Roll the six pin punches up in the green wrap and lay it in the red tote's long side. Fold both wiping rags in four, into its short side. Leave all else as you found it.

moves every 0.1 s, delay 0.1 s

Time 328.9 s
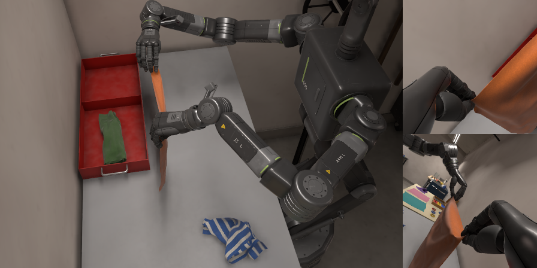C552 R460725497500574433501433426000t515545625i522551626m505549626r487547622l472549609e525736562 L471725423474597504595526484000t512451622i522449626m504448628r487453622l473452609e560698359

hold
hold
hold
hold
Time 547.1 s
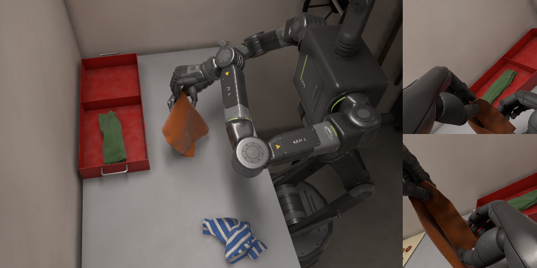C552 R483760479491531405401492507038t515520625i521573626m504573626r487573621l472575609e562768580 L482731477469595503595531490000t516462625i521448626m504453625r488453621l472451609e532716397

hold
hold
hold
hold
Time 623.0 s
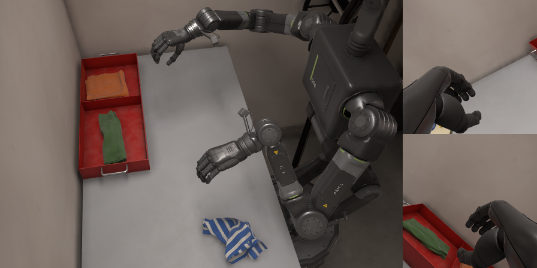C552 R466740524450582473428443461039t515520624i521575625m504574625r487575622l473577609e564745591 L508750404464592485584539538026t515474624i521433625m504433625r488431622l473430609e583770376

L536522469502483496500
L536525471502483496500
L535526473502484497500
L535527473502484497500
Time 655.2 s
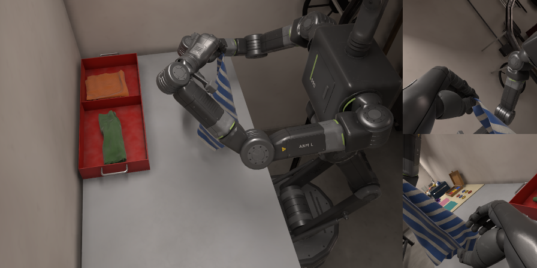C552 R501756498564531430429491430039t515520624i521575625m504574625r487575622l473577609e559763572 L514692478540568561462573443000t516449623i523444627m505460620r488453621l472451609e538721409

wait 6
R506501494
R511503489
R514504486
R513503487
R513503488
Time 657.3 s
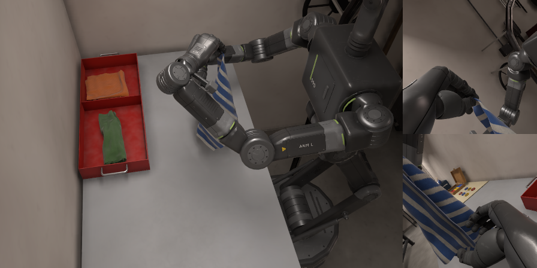C552 R511760488564531430429491430038t515521624i521574625m504573625r487574622l472576609e565768571 L514692478540568561462573443000t516449623i523444627m505460620r488453621l472451609e538721409

Rt500505500i500496500m500495500r500494500l500495500
Rt500504500i500496500m500495500r500494500l500495500
Rt500503500i500496500m500495500r500494500l500495500
Rt500503500i500496500m500495500r500494500l500495500
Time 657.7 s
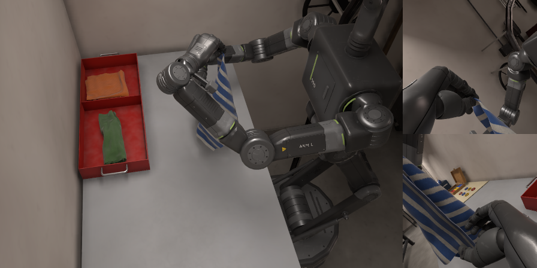C552 R511760488564531430429491430026t515526624i521568625m504566626r487566622l472569609e565768571 L514692478540568561462573443000t516449623i523444627m505460620r488453621l472451609e538721409

Rt500504500i500496500m500495500r500494500l500495500
Rt500504500i500496500m500495500r500494500l500495500
Rt500504500i500496500m500495500r500494500l500495500
Rt500504500i500496500m500494500r500494500l500495500
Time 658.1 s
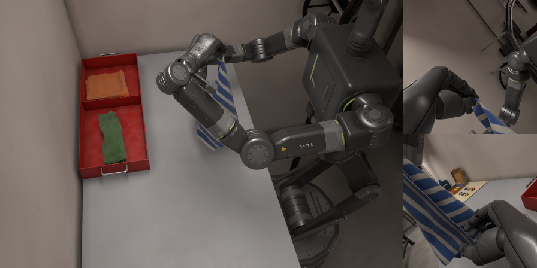C552 R511760488564531430429491430016t515531624i521564625m504560626r487558622l472563609e565768571 L514692478540568561462573443000t516449623i523444627m505460620r488453621l472451609e538721409

Rt500504500i500496500m500494500r500494500l500495500
Rt500504500i500496500m500494500r500494499l500495500
Rt500504500i500496500m500494499l500495500
Rt500504500i500496500r500498500l500495500
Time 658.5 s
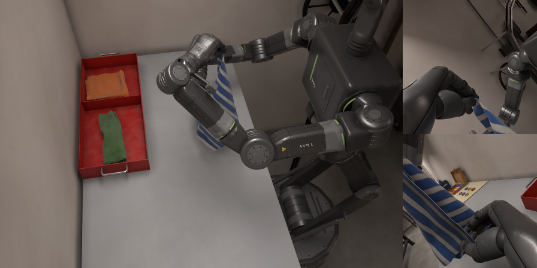C552 R511760488564531430429491430005t515535624i521559625m504553626r487551621l472556609e565768571 L514692478540568561462573443000t516449623i523444627m505460620r488453621l472451609e538721409

Rt500505500i500496500m500498500
Rt500505500i500495500m500496500r500497500l501495500
Rt500505500i500495500m500496500r500496500l501495500
Rt500506500i500495500
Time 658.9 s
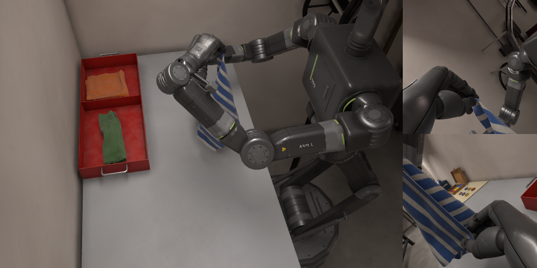C552 R511760488564531430429491430000t515538625i521554626m504550626r487549622l472551609e565768571 L514692478540568561462573443000t516449623i523444627m505460620r488453621l472451609e538721409

R502499499t500508499i500494499l500498500
Rt500503499i500493498
Rt501513496m500495498
Rt502529487i499485493m501491495
Rt505542477i498478489m501487492
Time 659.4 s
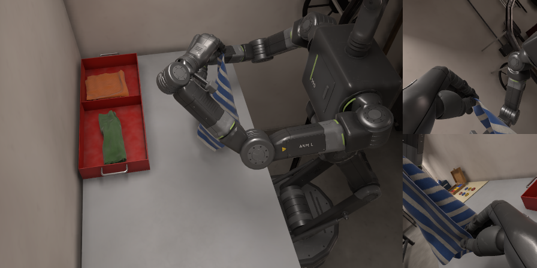C552 R511760488564531430429491430000t515538626i521552626m504550627r487547622l472549609e565768571 L514692478540568561462573443000t516449623i523444627m505460620r488453621l472451609e538721409

R502499499t506545474i497476488m501486492
hold
R502500499
Rt506540476
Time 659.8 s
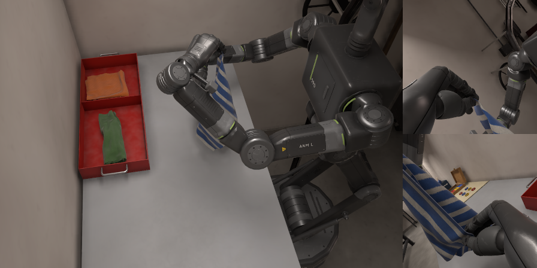C552 R511760488564531430429491430000t515544624i521553626m505549626r487547622l472549609e565768571 L514693478540568561462573443000t516449623i523444627m505460620r488453621l472451609e538721409

R501499499
hold
hold
hold
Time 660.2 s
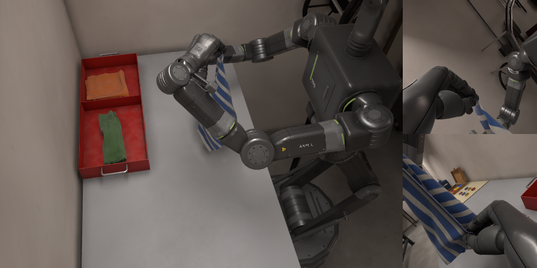C552 R511760488564531430429491430000t515546624i521554627m505549626r487547622l472549609e565768571 L514693478540568561462573443000t516449623i523444627m505460620r488453621l472451609e538721409

hold
hold
hold
hold
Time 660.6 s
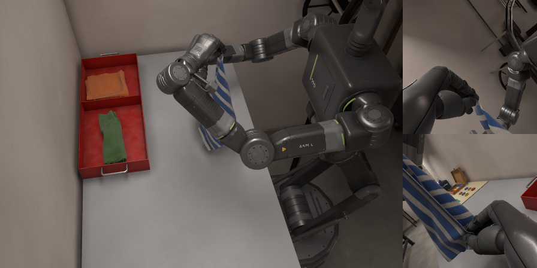C552 R511760488564531430429491430000t515546624i521554627m505549626r487547622l472549609e565768571 L514693478540568561462573443000t516449623i523444627m505460620r488453621l472451609e538721409

hold
hold
hold
hold
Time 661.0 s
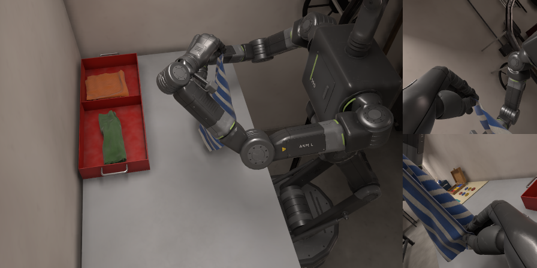C552 R511760488564531430429491430000t515546624i521554627m505549626r487547622l472549609e565768571 L514693478540568561462573443000t516449623i523444627m505460620r488453621l472451609e538721409

hold
hold
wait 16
R496497500502503503500 L498500492500493500500
R492494501504505507500 L495502486499487500500
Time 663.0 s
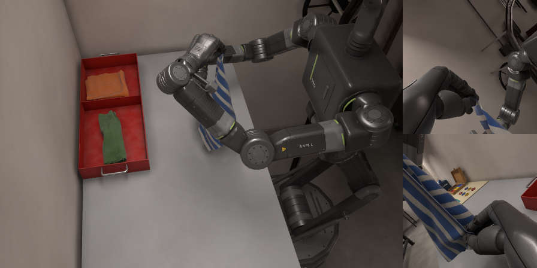C552 R511760488564532430429491430000t515546624i521554627m505549626r487547622l472549609e565768571 L514693478540568561462573443000t516449623i523444627m505460620r488453621l472451609e538722407

R489492501506507509500 L492503481499483500500
R489493501506507508500 L493503481500483500500
R489494502506507508500 L492503482500483500500
R489493502506507508500 L492503483499483500500
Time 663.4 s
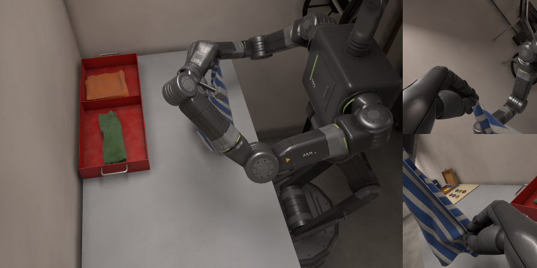C552 R506758489554544428424489436000t515546624i521554627m505549626r487547622l472549609e564765574 L509694471525569568476572435000t516449623i523444627m505460620r488453621l472451609e542728396

R489493502506507508500 L492503484499483500500
R489493501505507508500 L493503484499483501500
R489493501505507508500 L493503483500483501500
R490492500506507508500 L493502483500483500500e514506475
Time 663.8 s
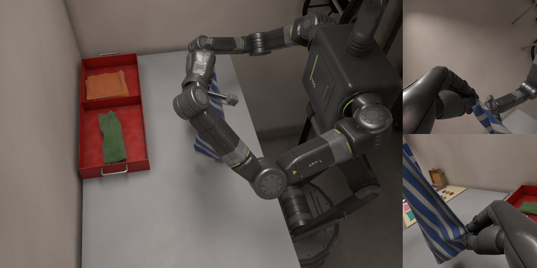C552 R500757490541555427419485443000t516546624i521554627m505549626r487547622l472549609e562762576 L505696465508570571492571430000t516448623i523444627m505460620r488453621l472451609e546732387

R490492501506508508500 L493504484500483500500
R490491501506507508500 L493504484499483500500
R490491501506507508500 L493505484499483500500
R489490501506507509500 L492504484499483500500
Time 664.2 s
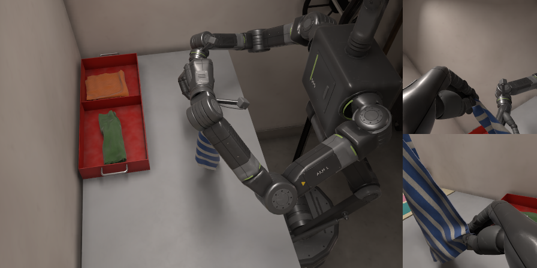C552 R495754491527565429416480450000t516546624i521554627m505549626r487547622l472549609e561759578 L501698459491571570509571430000t516448623i523444627m505460620r488453621l472451609e552734377

R489490501505507508500 L492505484499483500500
R490490501505507508500 L492505485499483500500
R489489501506507508500 L492506485499483500500
R490488501506507508500 L492506485499483499500
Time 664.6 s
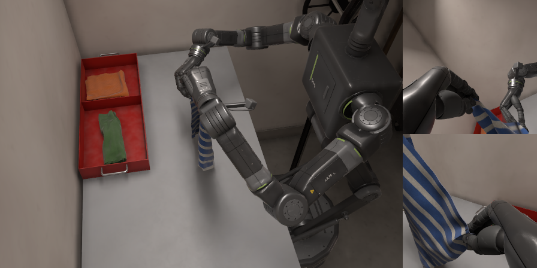C552 R490751491513572432414474456000t516546624i521554627m505548626r487547622l472549609e559757579 L496700453475572565526570433000t516448623i523444627m505460620r488453621l472451609e558735370

R490488502506507508500 L492507485499483499500
R490487502505507508500 L492506485499482500500
R490487501505507508500 L492506486499483500500
R490487500506507508500 L492506486499483500500
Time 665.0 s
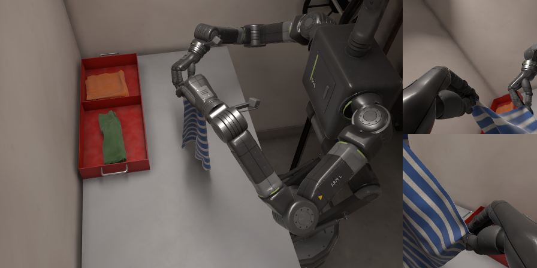C552 R484746492499578438413468462000t516546624i521555627m505548626r487547622l472549609e556754579 L491703446461573556542569440000t516448623i524444627m505460620r488453621l472451609e563735364

R491487500506507508500 L491507486499483499500
R492486500506507509500 L492507486499483499500
R492485500506507509500 L492507487499483500500
R492484500506507509500 L493508487499482500500
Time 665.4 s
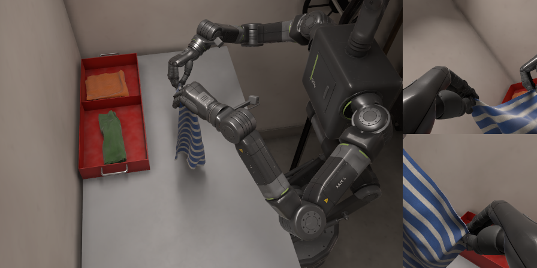C552 R480741493483582446414461468000t516546624i521555627m505548626r487547622l472549609e553753577 L487706440450574545555567451000t516448623i524444627m505460620r488453621l472451609e566735361

R492483499506508509500 L493508488499482499500
R492481498507509510500 L493507489499483499500
R492480497507509510500 L494507489500483499500
R492479497507509510500 L494508489500483499500
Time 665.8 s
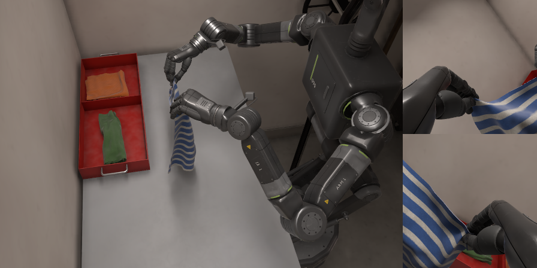C552 R475735493467584456416453474000t516546624i521555627m505548626r487547622l472549609e548751573 L483710435442575531566566465000t516448623i524444627m505460620r488453621l472451609e566738362

R493478497507508510500 L494508489500483499500e496505506
R494477497507508510500 L494508490499483500500
R494479496507509510500 L494508490499483500500
R494479496507509510500 L494508491499483499500
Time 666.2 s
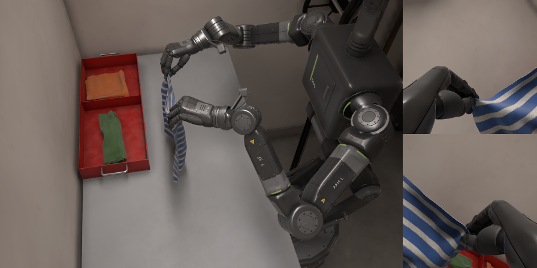C552 R471726492452582469420445478000t516546624i521555627m505548626r487547622l472549609e542748568 L480714430436575516573566482000t516448623i524444627m505460620r488453621l472451609e564740366

R494479496508509510500 L494508490499483499500
R494479497507508510500 L494507491499483499500
R497486498504505507500 L497505494500489500500
hold
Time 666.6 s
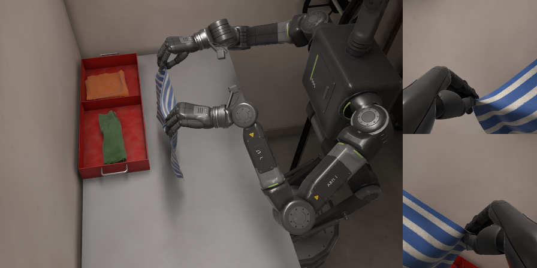C552 R468718491438577483425436481000t516546624i521555627m505548626r487547622l472549609e538745562 L477717426436576501576564499000t516448623i524444627m505460620r488453621l472451609e561742370

hold
L501498500
hold
hold
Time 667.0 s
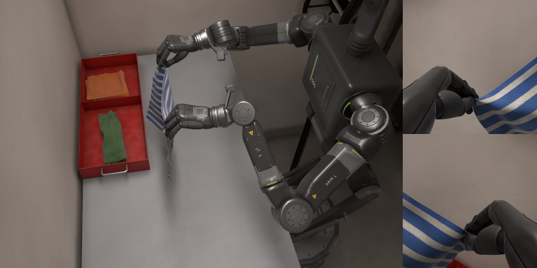C552 R468718491437576484426435482000t516546624i521555627m505548626r487547622l472549609e538746562 L477717426435576500576565500000t516448622i524444627m505460620r488453621l472451609e561743370

hold
R501498500
hold
L502499501
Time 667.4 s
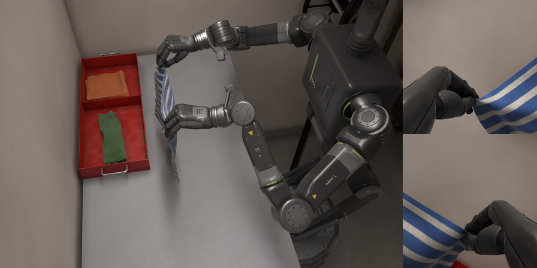C552 R468718491437576484426435482000t516546624i521555627m505548626r487547622l472549609e538745562 L477718426435576500576565500000t516448622i524444627m505460620r488453621l472451609e561742370

hold
L502499501
hold
hold
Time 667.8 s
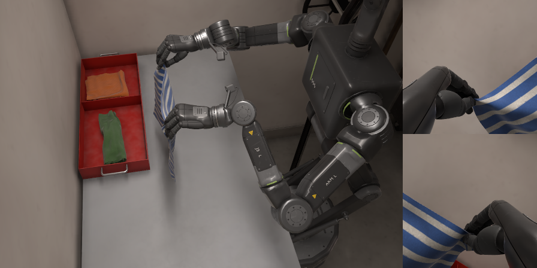C552 R468717491437576484426435482000t516546624i521555627m505548626r487547622l472549609e538745562 L477718426435576500576565500000t516448622i524444627m505460620r488453621l472451609e561743371

hold
hold
hold
hold
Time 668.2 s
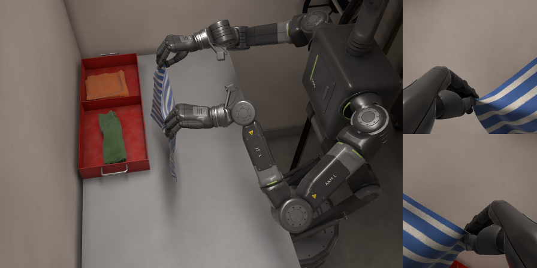C552 R468717491437576484426435482000t516546624i521555627m505548626r487547622l472549609e538745562 L477718426435576500576565500000t516448622i524444627m505460620r488453621l472451609e561743371

hold
hold
hold
hold
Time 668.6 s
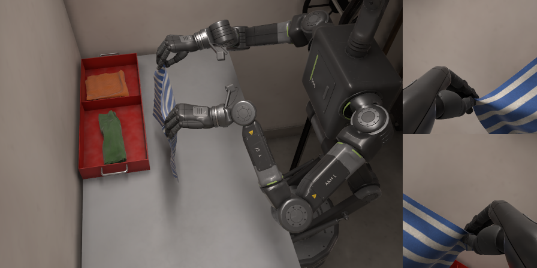C552 R468717491437576484426435482000t516546624i521555627m505548626r487547622l472549609e538745562 L477718426435576500576565500000t516448622i524444627m505460620r488453621l472451609e561743371

hold
hold
hold
hold
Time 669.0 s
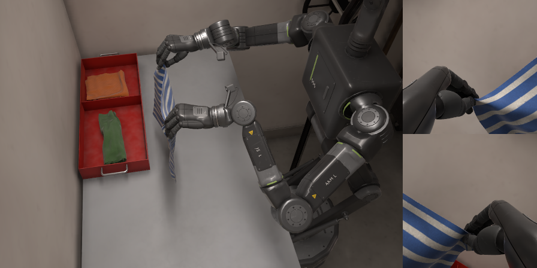C552 R468717491437576484426435482000t516546624i521555627m505548626r487547622l472549609e538745562 L477718426435576500576565500000t516448622i524444627m505460620r488453621l472451609e561743371

hold
hold
hold
hold
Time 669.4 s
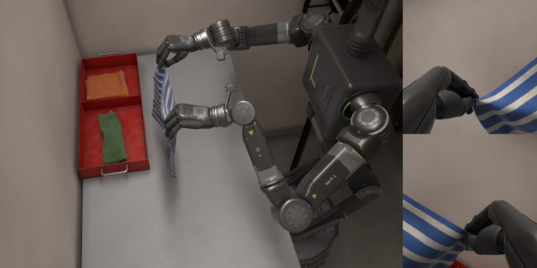C552 R468717491437576484426435482000t516546624i521555627m505548626r487547622l472549609e538745562 L477718426435576500576565500000t516448622i524444627m505460620r488453621l472451609e561743371

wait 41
R501500500 L500500500
R500505500 L494504499
R498511500 L488510497
R497514500 L484513496
R497514499 L484514496
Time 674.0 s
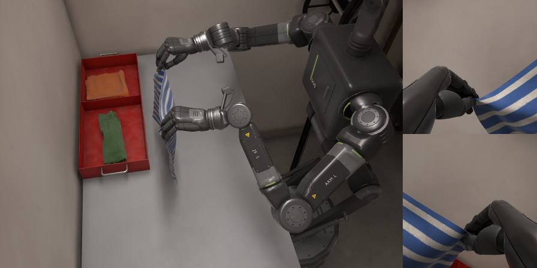C552 R467721491437576484426435482000t516546624i521555627m505548626r487547622l472549609e539748563 L472721425435576500576565500000t516448622i524444627m505460620r488453621l472451609e561744371

R497514499 L487515497
R498515500501500500500 L491516498500500499500
R500516500501500499500 L496516499
R502516500 L500516499e505505498
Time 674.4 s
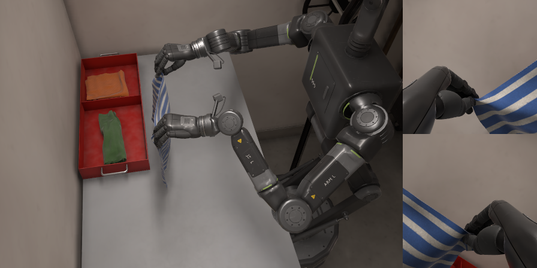C552 R466728491438577485425436481000t516546624i521555627m505548626r487547622l472549609e541751563 L468728424436577500577564499000t516448622i524444627m505460620r488453621l472451609e562747372

R504516500500501499500 L504516500500499499500
R507517501e507506505 L508516500
R511515502501500498500e508504507 L512515502500500498500
R514514503e509505507 L517514503500500498500
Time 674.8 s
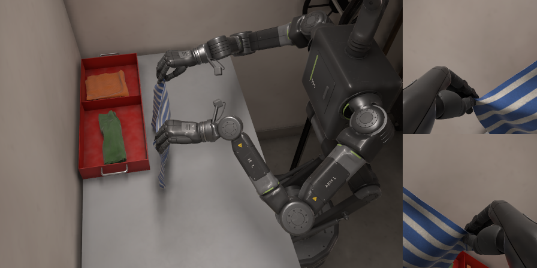C552 R468735492439578485424437481000t516546624i521555627m505548626r487547622l472549609e544754565 L470735424437578500578563500000t516448622i524444627m505460620r488453621l472451609e565750371

R516512502500500498500 L519512503500500498500
R517514502500500497500 L520514503500500497500
R519515503501500497500 L522516503500500497500
R520518503502500497500 L525519504500500496500
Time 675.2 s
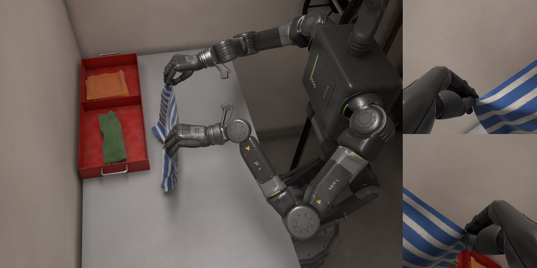C552 R474741492442580486422440481000t516546624i521555627m505548626r487547622l472549609e548756568 L478741426440580500580560500000t516448622i524444627m505460620r488453621l472451609e570753369

R522521503501500496500 L527521504500500496500
R523521503501500496500 L526521504500500496500
R522521503501500496500 L526521504500500496500
R522521503502500496500 L526521504500500495500
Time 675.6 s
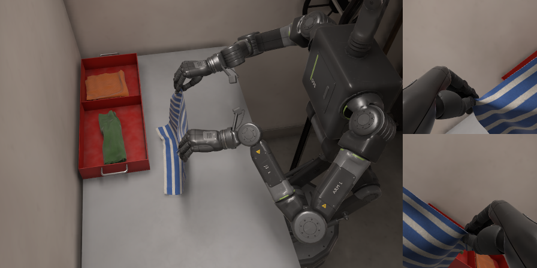C552 R483750494446583487419445480000t516546624i521555627m505548626r487547622l472549609e554760571 L489750427445583500583555500000t516448622i524444627m505460620r488453621l472451609e576757367

R522521504501500496500 L526521504500500495500
R522521504501500496500e514504510 L526521504500500495500e514506495
R522521503501500495500e512503509 L526521504500500495500e514505495
R522520503502500494500 L525520504500500494500
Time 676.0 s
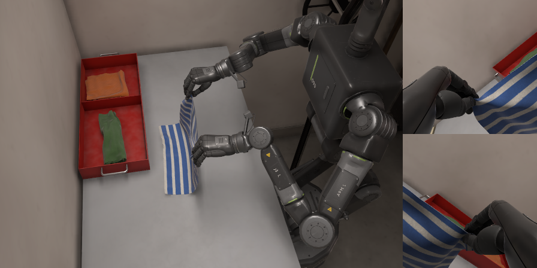C552 R492759495451586488416450479000t516546624i521555627m505548626r487547622l472549609e560762574 L499759428450587500587550500000t516448622i524444627m505460620r488453621l472451609e583760365

R522521503502500493500 L525521505500500493500
R522520503502500493500 L525521504500500493500
R523521503502500493500 L526521504500500493500
R521519503502500493500 L524519503500500493500
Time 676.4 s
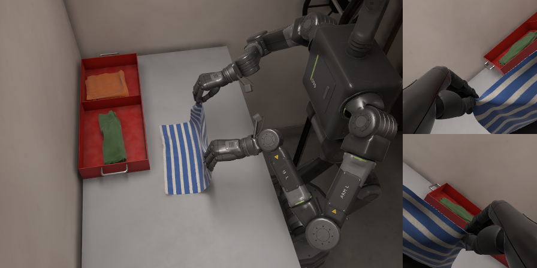C552 R501768496460591490412458478000t516546624i521555627m505548626r487547622l472549609e565764576 L510768430458591500591542500000t516448622i524444627m505460620r488453621l472451609e588763365

R513512502 L516512502
R506505501
hold
L499499500500500499500
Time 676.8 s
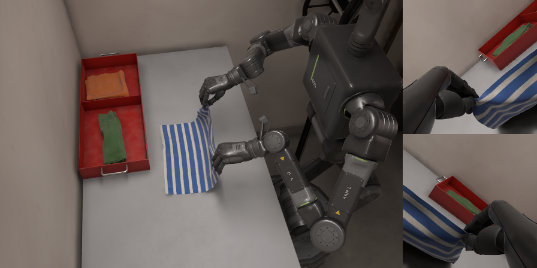C552 R505771497463592491410462478000t516546624i521556627m505548626r487547622l472549609e567765577 L514771430462592500592538500000t516448622i524444627m505460620r488453621l472451609e591764365

hold
hold
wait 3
R499499500 L499500500
hold
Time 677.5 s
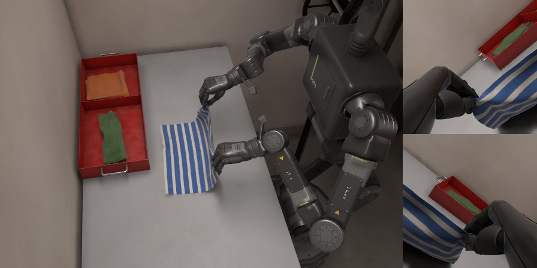C552 R505771497463593491410462478000t516546624i521556627m505548626r487547622l472549609e567765577 L514771430463593500593537500000t516448622i524444627m505460620r488453621l472451609e590764365

hold
hold
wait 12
R499500500 L498499500
R490501501501500497500 L489501499500500498500
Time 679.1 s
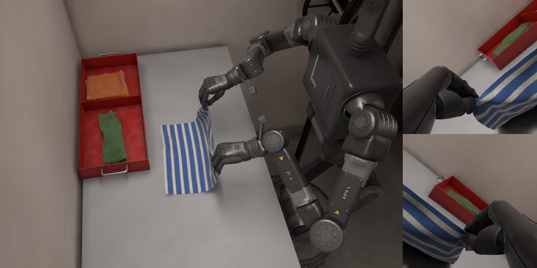C552 R505771497463592491410462478000t516546624i521555627m505548626r487547622l472549609e567765577 L513771430463593500593537500000t516448622i524444627m505460620r488453621l472451609e590764365

R480503501502500495500 L478503498500500495500
R473505501502500493500 L472506498500499493500e479494506
R473508500502500493500 L470507498500499493500
R474510501501501493500 L472510498500499493500
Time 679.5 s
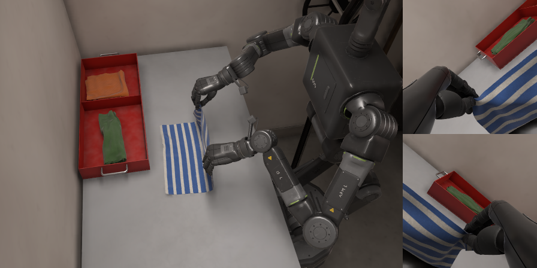C552 R496774497471596493407470477000t516546624i521555627m505548626r487547622l472549609e562763574 L504774430470595500595530500000t516448622i524444627m505460620r488453621l472451609e583762368

R475512501501502493500 L473512498500499493500
R475514501502503493500 L474514498500499493500
R476515500502503493500 L474515499501498492500
R477516500502502493500e487497489 L476516499501498492500
